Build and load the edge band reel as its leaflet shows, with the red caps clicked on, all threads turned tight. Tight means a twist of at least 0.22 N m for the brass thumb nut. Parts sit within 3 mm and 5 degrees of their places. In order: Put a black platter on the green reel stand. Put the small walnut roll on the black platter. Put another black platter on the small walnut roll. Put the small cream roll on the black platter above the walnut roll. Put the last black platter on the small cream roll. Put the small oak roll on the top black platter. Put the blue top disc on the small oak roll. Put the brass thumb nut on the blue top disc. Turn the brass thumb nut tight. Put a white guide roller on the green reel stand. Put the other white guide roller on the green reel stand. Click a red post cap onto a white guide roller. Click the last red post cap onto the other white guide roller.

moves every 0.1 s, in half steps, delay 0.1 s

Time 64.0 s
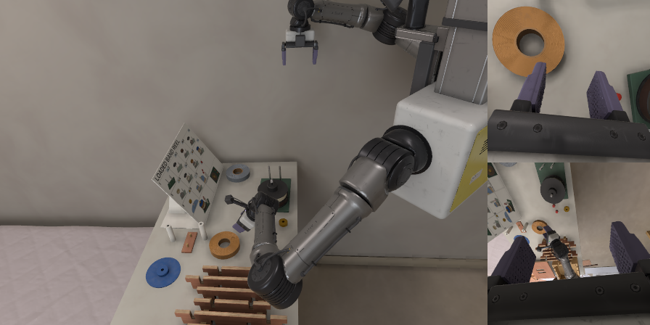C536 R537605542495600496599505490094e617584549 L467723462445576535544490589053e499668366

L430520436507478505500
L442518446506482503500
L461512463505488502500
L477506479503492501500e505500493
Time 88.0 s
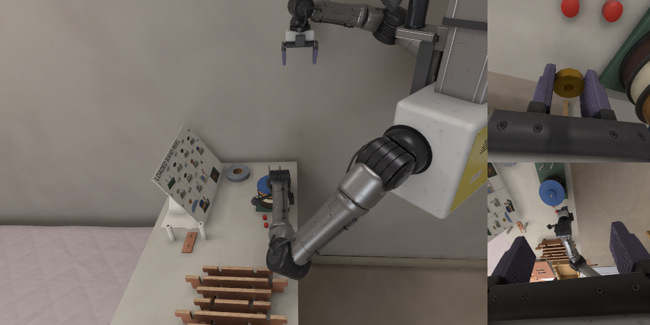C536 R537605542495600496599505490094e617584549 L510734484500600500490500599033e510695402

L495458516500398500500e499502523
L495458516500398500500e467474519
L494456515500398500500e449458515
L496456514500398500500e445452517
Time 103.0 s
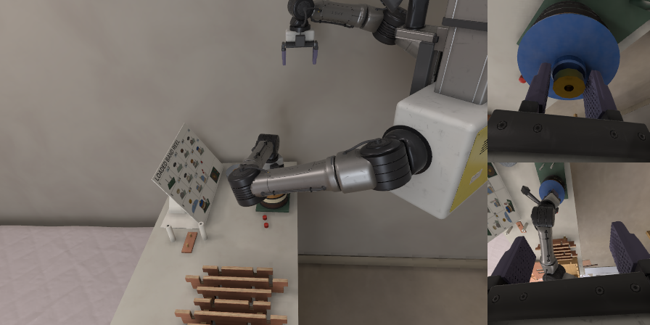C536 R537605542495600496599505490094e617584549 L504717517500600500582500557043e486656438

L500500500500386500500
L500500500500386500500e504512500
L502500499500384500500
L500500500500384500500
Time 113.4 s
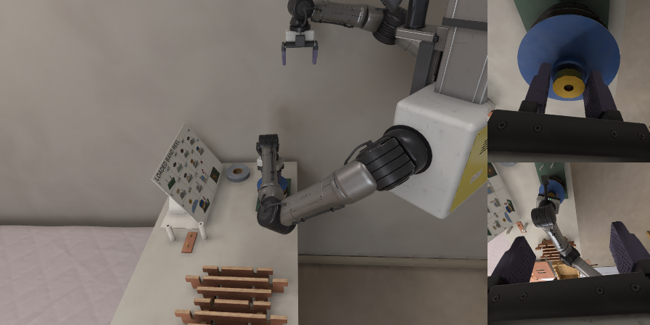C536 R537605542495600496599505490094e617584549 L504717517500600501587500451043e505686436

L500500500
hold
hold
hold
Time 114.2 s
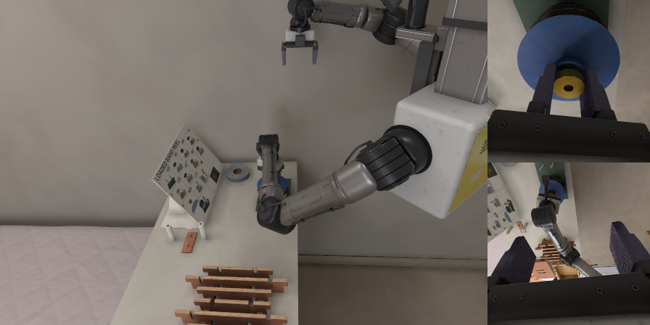C536 R537605542495600496599505490094e617584549 L504717517500600500584500446033e504685436

L499500498498610501500
L499500498498614501500
L500500500498616501500
L500500500498616501500
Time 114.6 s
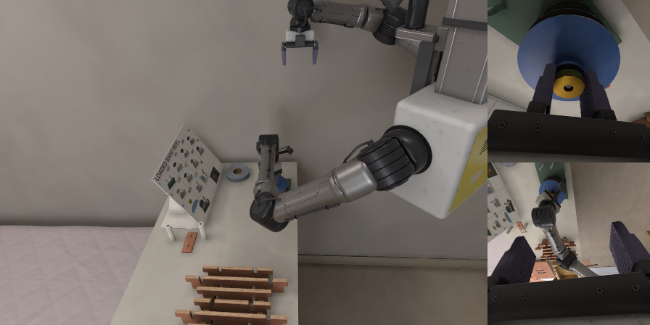C536 R537605542495600496599505490094e617584549 L504717517500600500520500402033e498678435

L500500500498616501500e476466502
L500500500498614501500
L500500500498614501500
L500500500498616501500
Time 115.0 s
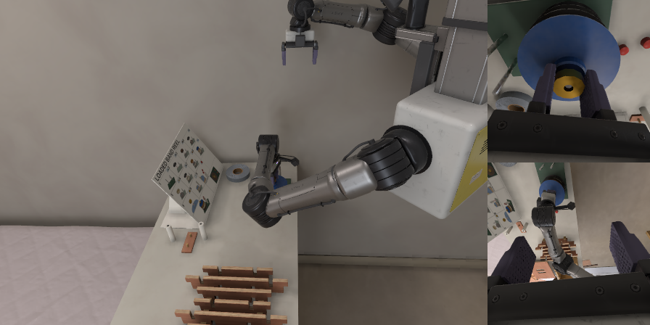C536 R537605542495600496599505490094e617584549 L504717517500600500440500420033e494672435

L500500500498616501500
L501500502499614503500
L501500502501614502500
L501500502501616502500
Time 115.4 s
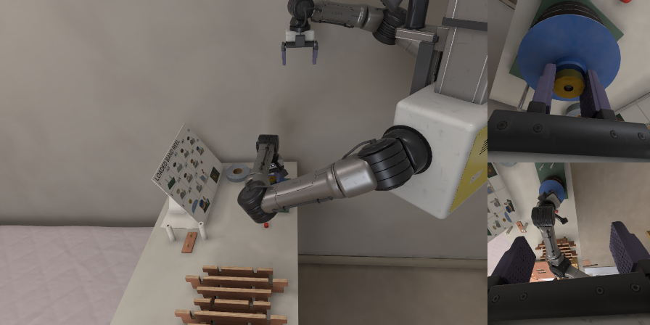C536 R537605542495600496599505490094e617584549 L504717516500600500400500492033e491667436

L501500502501616502500e487472505
L501500502501614502500
L501500502501614502500
L501500502501614502500
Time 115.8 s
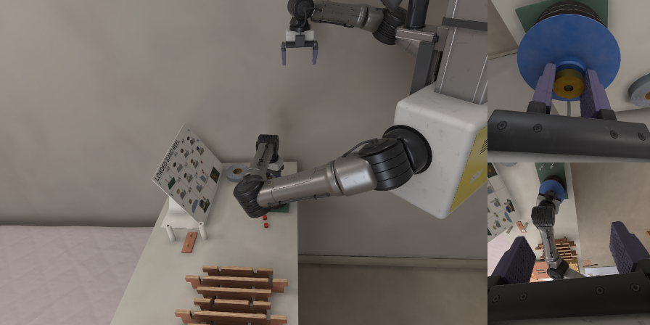C536 R537605542495600496599505490094e617584549 L504717517500600500428500569033e489662437

L503500501500616500500
L503500501500616500500
L503500501500614500500
L503500501500614500500
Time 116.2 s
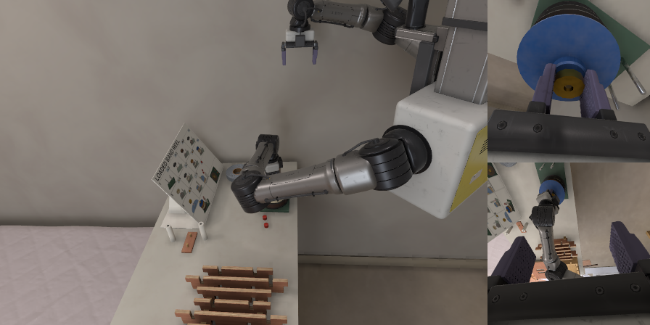C536 R537605542495600496599505490094e617584549 L504717517500600500504500600033e487659438

L503500501500616500500e491476505
L503500501500616500500
L502500499500614500500
L502500499500606500500
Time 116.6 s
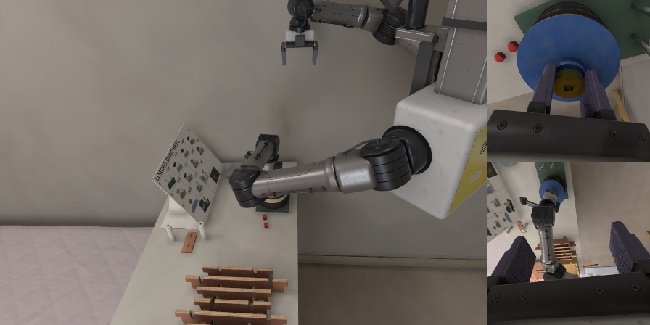C536 R537605542495600496599505490094e617584549 L504717517500600500578500563033e486654439

L502500499500568500500
L502500499500526500500
hold
hold
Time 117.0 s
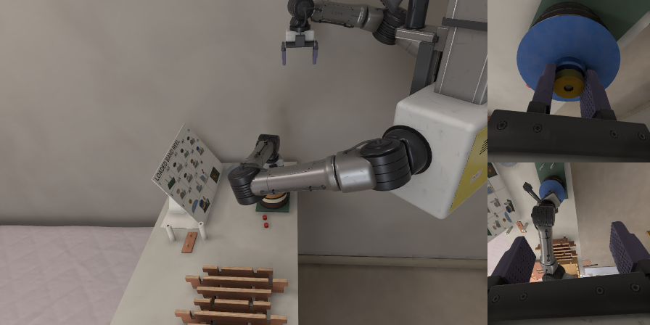C536 R537605542495600496599505490094e617584549 L504717517500600500596500527033e486653439

L502500499500500500510
hold
hold
hold
hold
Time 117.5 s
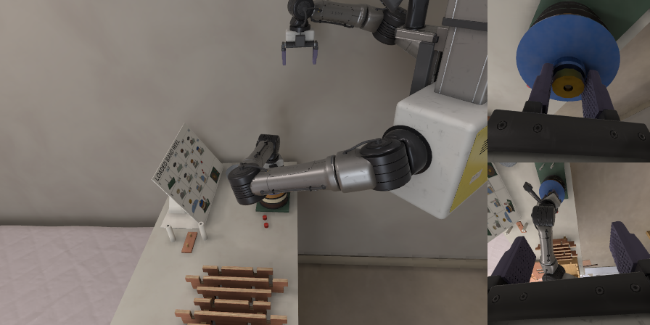C536 R537605542495600496599505490094e617584549 L504717517500600500596500526043e486653439

hold
L498500501500474500500
L500500500500428500500
L500500500500396500500
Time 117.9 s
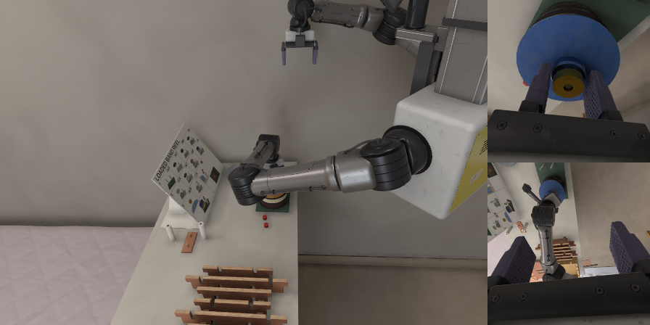C536 R537605542495600496599505490094e617584549 L504717517500600500587500548043e486654439

L500500500500384500500e504512495
L500502500500384500500
L500500500500384500500
L500500500500384500500
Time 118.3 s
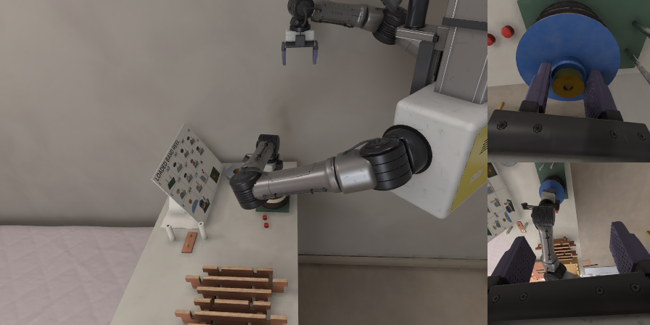C536 R537605542495600496599505490094e617584549 L504717517500600500522500598043e487658438

L500500500500382500500
L500500500500382500500
L500500500500384500500e505514497
L500500500500384500500
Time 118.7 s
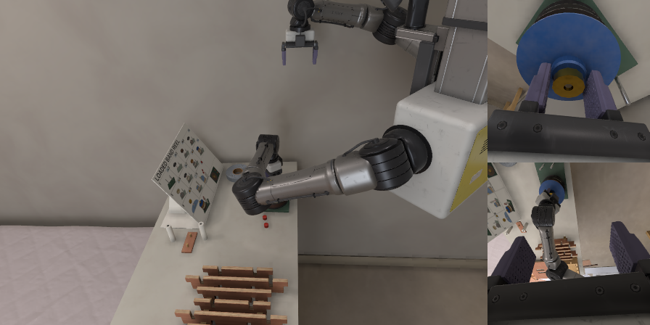C536 R537605542495600496599505490094e617584549 L504717517500600500448500586043e488661437

L500500500500384500500
L502500499500384500500
L502500499500384500500
L500500500500384500500
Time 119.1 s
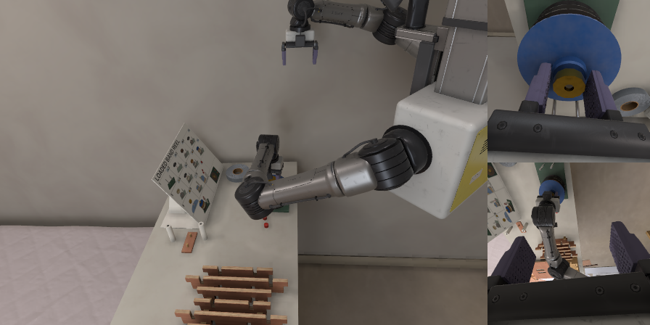C536 R537605542495600496599505490094e617584549 L504717517500600500400500507043e491667436

L498500501500384500500
L500502500500384500500e512520500
L500502500500384500500
L500500500500384500500
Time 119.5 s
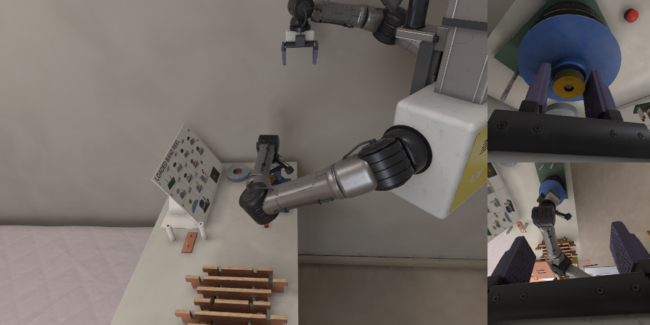C536 R537605542495600496599505490094e617584549 L504717517500600500430500429043e493672436

L500500500500384500500
L500500500500384500500
L500500500500384500500e519526501
L500500500500410500500
